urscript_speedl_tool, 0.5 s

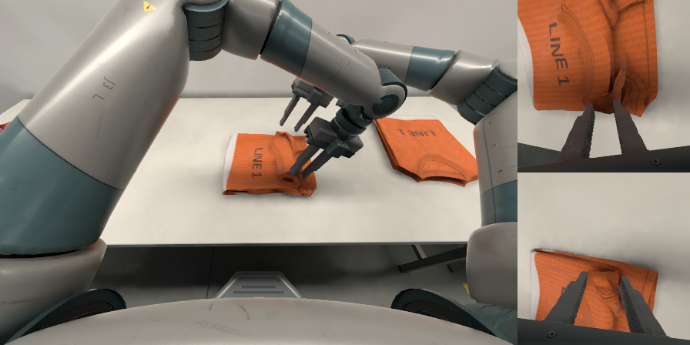R 117 406 543, -39 92 1, 92 39 -5, 52. L 120 404 316, -40 92 0, 92 40 1, 30. Base. Head 0 52. Camera 1291, 0 79 61, 100 0 0

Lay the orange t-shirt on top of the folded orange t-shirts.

speedl(in_tool([-0.031, -0.019, -0.043, -0.30, 0.07, 0.53]), a=5) # right
rq_move(114) # right
speedl(in_tool([-0.031, -0.150, -0.052, -0.31, 0.00, 0.00]), a=5) # left
rq_move(195) # left
set_base([0.000, 0.000, 0.000])
set_head([0.00, 0.00])
